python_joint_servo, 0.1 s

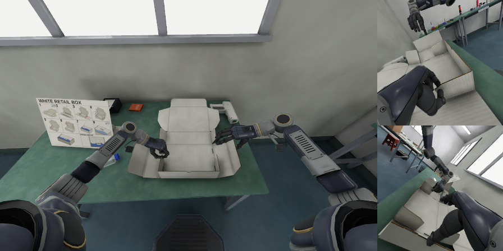R joints 67 59 -81 82 117 -79 -81, 447 -192 933, 3 38 -92, 2 92 38, 96, tips 15 -11 123, 21 105 125, 4 106 125, -13 107 121, -28 103 103. L joints 49 49 -79 66 99 -81 -72, 440 141 811, -26 -19 -95, -9 98 -17, 0, tips 18 -37 106, 19 -51 108, 6 -45 63, -10 -43 56, -22 -42 50. Torso joints 590. Base. Head 0 48. Camera 111 -1 1449, 67 0 -75, 0 -100 0
right.servo_j([1.167, 1.037, -1.420, 1.433, 2.035, -1.387, -1.415])
right.gripper.move(0.096)
right.move_thumb(0.015, -0.011, 0.123)
right.move_index(0.021, 0.105, 0.125)
right.move_middle(0.004, 0.106, 0.125)
right.move_ring(-0.013, 0.107, 0.121)
right.move_little(-0.028, 0.103, 0.103)
left.servo_j([0.848, 0.860, -1.382, 1.155, 1.720, -1.422, -1.258])
left.gripper.move(0.000)
left.move_thumb(0.018, -0.037, 0.106)
left.move_index(0.019, -0.051, 0.108)
left.move_middle(0.006, -0.045, 0.063)
left.move_ring(-0.010, -0.043, 0.056)
left.move_little(-0.022, -0.042, 0.050)
torso.move(0.590)
base.move(0.000, 0.000, 0.000)
head.move(0.001, 0.839)

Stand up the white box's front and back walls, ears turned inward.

right.servo_j([1.073, 1.114, -1.408, 1.404, 1.962, -1.320, -1.377])
right.move_thumb(0.015, -0.012, 0.123)
right.move_index(0.021, 0.106, 0.124)
right.move_little(-0.028, 0.104, 0.103)
left.servo_j([0.850, 0.857, -1.383, 1.153, 1.719, -1.422, -1.263])
left.move_thumb(0.019, -0.050, 0.100)
left.move_index(0.023, -0.035, 0.096)
left.move_middle(0.006, -0.045, 0.062)
left.move_little(-0.022, -0.042, 0.051)
